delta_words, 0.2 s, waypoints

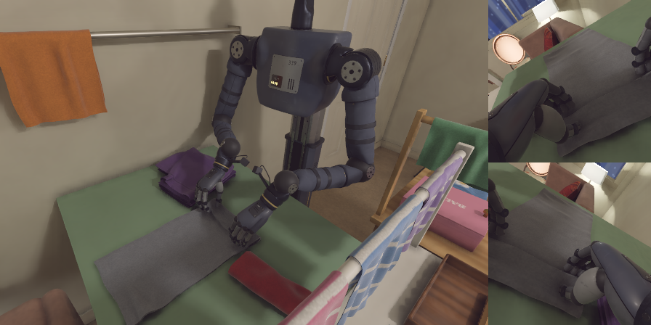R -97 613 688, 5 97 -22, -76 -10 -64, 26, tips 15 26 124, 21 67 125, 4 67 125, -12 68 121, -28 69 109. L 6 613 565, -21 97 9, 76 11 64, 26, tips 15 -27 124, 21 -67 125, 4 -67 125, -12 -68 121, -28 -70 109. Base. Camera 1441, 1 53 85, 100 -3 0

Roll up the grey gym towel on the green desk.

R left 2 down 1 near 3 tipnear 5 tipleft 6 open 5t500497500i500503500m500503500r500503500l500503500 L left 2 down 1 near 1 tipnear 4 tipleft 5 open 6t500503500i500497500m500497500r500497500l500497500 B499500500
